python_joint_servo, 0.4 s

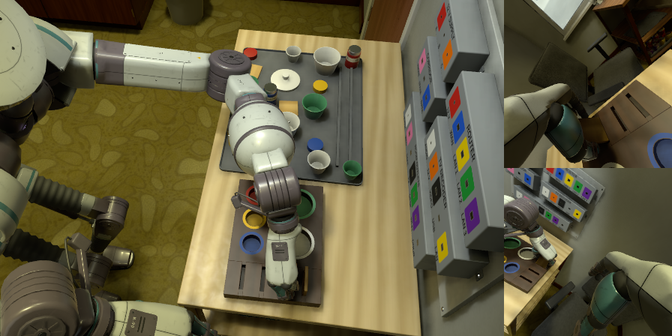R joints 44 104 19 127 -87 74 -138, 576 -395 321, 0 0 -100, 100 0 0, 119, tips 21 -14 152, 30 130 154, 6 130 155. L joints 111 16 -71 92 71 -69 -20, 768 -184 76, 28 9 -96, -6 100 7, 35, tips 21 -20 153, 21 -95 155, 9 -56 79. Torso joints 282. Base. Camera 727 -524 1060, -7 54 -84, 99 12 -1
right.servo_j([0.763, 1.807, 0.324, 2.214, -1.523, 1.288, -2.408])
right.gripper.move(0.119)
right.move_thumb(0.021, -0.014, 0.152)
right.move_index(0.030, 0.130, 0.154)
right.move_middle(0.006, 0.130, 0.155)
left.servo_j([1.941, 0.281, -1.245, 1.611, 1.236, -1.200, -0.353])
left.gripper.move(0.035)
left.move_thumb(0.021, -0.020, 0.153)
left.move_index(0.021, -0.095, 0.155)
left.move_middle(0.009, -0.056, 0.079)
torso.move(0.282)
base.move(0.000, 0.000, 0.000)

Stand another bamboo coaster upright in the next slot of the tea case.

right.servo_j([0.762, 1.808, 0.324, 2.214, -1.523, 1.287, -2.407])
left.servo_j([1.923, 0.316, -1.273, 1.720, 1.070, -1.130, -0.321])
left.gripper.move(0.020)
left.move_thumb(0.022, -0.040, 0.150)
left.move_index(0.024, -0.075, 0.152)
